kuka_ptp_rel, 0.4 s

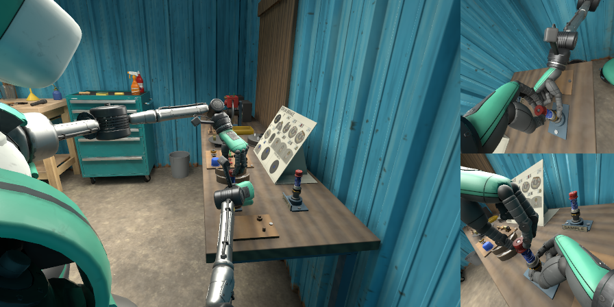R joints 48 2 -46 77 12 -39 88, 639 153 58, 22 82 -53, 97 -25 0, 14, tips 15 27 124, 16 67 125, 6 45 63, -10 43 56, -22 42 50. L joints 97 29 -82 47 118 -79 -69, 641 158 132, -1 0 -100, -9 100 0, 16, tips 15 -31 124, 24 -62 125, 6 -61 125, -10 -43 56, -22 -42 51. Torso joints 207. Camera 124 -395 475, 63 69 -35, 74 -67 2

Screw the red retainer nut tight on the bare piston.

R: PTP_REL {A1 -0.02, A2 -0.02, A3 -0.01, A4 0.06, A5 -0.07, A6 -0.05, A7 0.03}
R: GRIP(0.0)
L: PTP_REL {A1 -0.16, A2 2.43, A3 -0.09, A4 4.38, A5 -0.98, A6 3.27, A7 5.35}
L: GRIP(15.6)
L: SET_thumb({thumb_x 0.6, thumb_y 9.8, thumb_z 1.4})
L: SET_index({index_x 0.7, index_y -4.9, index_z 1.2})
L: SET_middle({middle_x 0.0, middle_y -6.1, middle_z 2.0})
